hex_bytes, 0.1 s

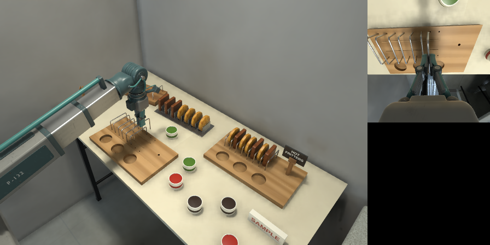R -175 728 853, 0 100 0, 73 0 -69, 3. Base. Camera 1636, 0 65 76, 100 0 0

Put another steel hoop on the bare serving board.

7FE7FC81E800800800FFF800800800
